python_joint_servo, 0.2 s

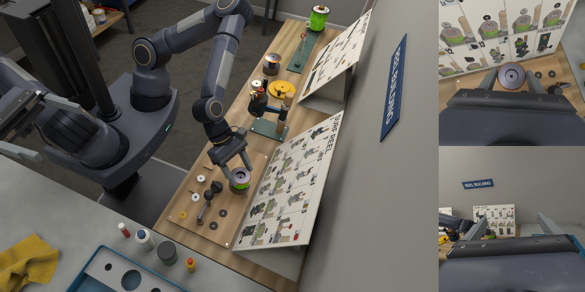R joints 15 -72 -20 135 32 46 114, 216 -310 413, 99 13 -7, 13 -99 -2, 110. L joints -1 56 44 107 74 -51 86, 515 -60 96, 58 -21 -78, -34 -94 0, 63. Torso joints 492. Base. Camera 624 -494 802, -24 57 -79, 91 41 2
right.servo_j([0.254, -1.265, -0.353, 2.363, 0.557, 0.808, 1.991])
right.gripper.move(0.110)
left.servo_j([-0.019, 0.974, 0.769, 1.859, 1.292, -0.897, 1.500])
left.gripper.move(0.063)
torso.move(0.492)
base.move(0.000, 0.000, 0.000)

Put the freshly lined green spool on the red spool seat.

right.servo_j([0.254, -1.265, -0.354, 2.364, 0.557, 0.808, 1.990])
left.servo_j([0.064, 0.820, 0.826, 1.933, 1.410, -0.895, 1.447])
left.gripper.move(0.055)
